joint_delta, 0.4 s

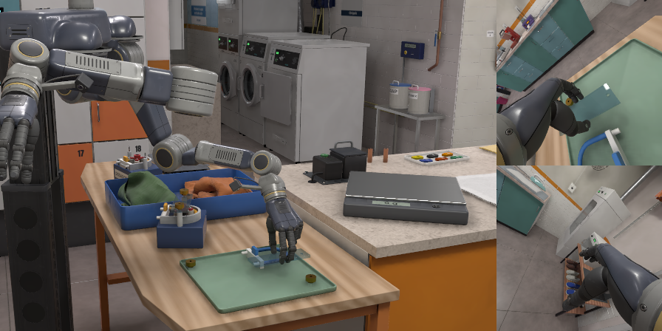R joints 37 90 75 123 -43 -86 -76, 83 -629 424, 0 -34 -94, 14 -93 34, 96, tips 15 -12 123, 21 106 124, 4 106 125, -13 107 122, -28 104 102. L joints -16 34 -15 55 33 -59 -44, 525 -84 64, 0 0 -100, -42 91 0, 46, tips 15 -15 124, 24 -76 125, 7 -77 125, -10 -42 56, -22 -42 51. Torso joints 706. Base. Camera 451 -1596 699, 0 97 -26, 100 1 1

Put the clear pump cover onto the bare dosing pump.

L567467511690470349549485t501491499i499504499m500505499r500500500l501501501 B500500500
